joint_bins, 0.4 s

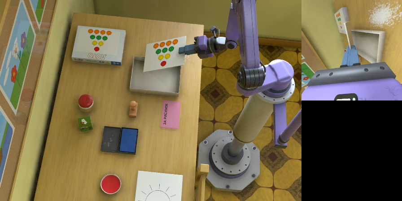R joints -27 103 51 140 110 63 78, 359 -151 144, 86 -1 -50, -50 0 -86, 2. Camera 435 862 1749, 2 -43 -90, -99 -10 3

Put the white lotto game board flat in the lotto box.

72 133 131 129 175 140 131 0
